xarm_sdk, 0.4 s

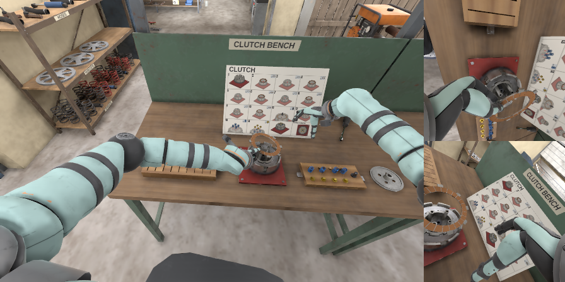R 643 -236 218, 0 0 -100, 83 56 0, 81, tips 13 -10 103, 18 89 104, 4 90 105. L 541 -75 161, 81 -59 -8, 6 -5 100, 0, tips 13 -34 104, 14 -45 105, 5 -38 52. Base. Head 11 47. Camera 75 14 703, 66 13 -74, 19 -98 0
right.set_servo_cartesian([643.0, -235.5, 218.2, 179.9, -0.2, 123.8])
right.set_gripper_position(850)
right.move_thumb(12.9, -10.2, 103.3)
right.move_index(17.7, 89.2, 104.2)
right.move_middle(3.7, 89.6, 105.4)
left.set_servo_cartesian([540.6, -74.6, 160.9, 94.4, -0.1, 53.9])
left.set_gripper_position(0)
left.move_thumb(13.0, -34.4, 104.1)
left.move_index(14.3, -45.1, 105.2)
left.move_middle(5.4, -37.9, 52.3)
base.move(0.0, 0.0, 0.0)
head.move(10.8, 47.3)

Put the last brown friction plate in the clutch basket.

right.set_servo_cartesian([642.9, -235.7, 218.2, 180.0, -0.2, 123.8])
right.move_thumb(13.0, -10.3, 103.7)
right.move_index(17.0, 89.6, 103.9)
right.move_middle(3.8, 89.2, 105.4)
left.set_servo_cartesian([541.3, -77.8, 131.8, 92.9, 0.0, 52.0])
left.move_thumb(15.2, -44.6, 100.3)
left.move_index(15.5, -34.6, 101.0)
left.move_middle(5.4, -37.9, 52.2)
base.move(0.0, -0.1, 0.0)
